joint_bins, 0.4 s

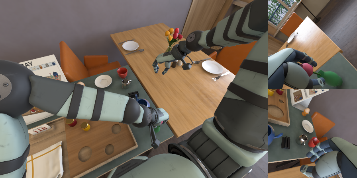R joints 165 18 -35 117 -35 -28 -59, 429 -331 202, -1 1 -100, 76 65 0, 20, tips 13 23 105, 18 56 106, 3 55 105, -10 56 102. L joints 126 -17 71 114 24 8 -38, 233 -216 102, -3 -2 -100, -11 99 -1, 30, tips 13 -20 104, 18 -61 105, 4 -64 105, -11 -64 102. Torso joints 679. Base. Head -26 53. Camera 120 -35 604, 54 -26 -80, -44 -90 0

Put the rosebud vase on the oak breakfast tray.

128 128 128 128 128 128 128 63 128 128 128 128 128 128 128 128 128 128 128 128 122 124 121 126 124 134 124 66 128 123 128 128 135 128 128 133 128 128 134 128 128 128 128 128 128 128
